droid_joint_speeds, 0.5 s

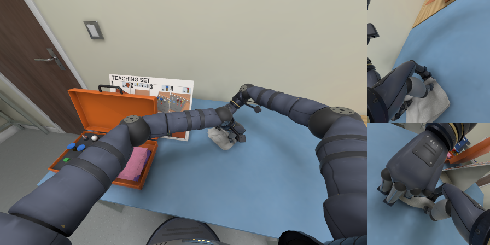R joints 85 39 -101 60 132 -78 -97, 578 -236 23, 0 1 -100, -32 95 1, 5, tips 16 40 122, 24 60 124, 6 59 123, -10 42 57, -22 42 51. L joints 77 -13 -92 65 71 -48 12, 486 -270 23, 1 -1 -100, -35 94 -1, 3, tips 16 -41 122, 23 -59 125, 6 -59 124, -10 -42 57, -21 -41 52. Torso joints 619. Base. Head -3 46. Camera 131 -5 532, 70 -4 -72, -5 -100 0

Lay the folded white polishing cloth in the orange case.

[0.14, 0.02, -0.05, 0.06, 0.06, -0.05, 0.07, 1.00, 0.002, 0.002, -0.001, -0.001, -0.003, -0.001, 0.000, -0.003, 0.000, -0.002, 0.002, -0.001, 0.000, 0.000, 0.000, 0.13, 0.01, 0.04, 0.06, 0.09, -0.07, 0.03, 1.00, 0.000, 0.000, 0.000, 0.000, 0.000, 0.000, 0.000, 0.003, 0.000, 0.001, -0.002, -0.002, 0.000, 0.000, 0.000, 0.002, 0.000, 0.000, 0.000, 0.00, 0.00]
